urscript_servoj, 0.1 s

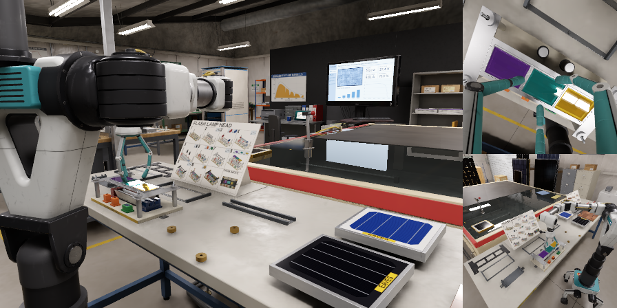R joints 91 4 -88 76 -91 92 9, 491 155 104, 0 1 -100, -44 -90 -1, 66, tips 0 -39 200, 34 20 200, -34 20 200. Torso joints 379. Base. Camera -424 -527 374, 93 32 -18, 32 -95 -2
servoj([1.5827, 0.0642, -1.5275, 1.3336, -1.5962, 1.6025, 0.1499])
rq_move(159)
set_thumb([0.000, -0.039, 0.200])
set_index([0.034, 0.020, 0.200])
set_middle([-0.034, 0.020, 0.200])
set_torso([0.379])
set_base([0.000, 0.000, 0.0000])

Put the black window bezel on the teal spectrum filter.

servoj([1.6088, 0.0588, -1.5122, 1.3275, -1.5772, 1.6287, 0.1499])
rq_move(122)
set_thumb([0.000, -0.055, 0.200])
set_index([0.047, 0.027, 0.200])
set_middle([-0.048, 0.027, 0.200])
set_base([0.000, 0.000, 0.0001])
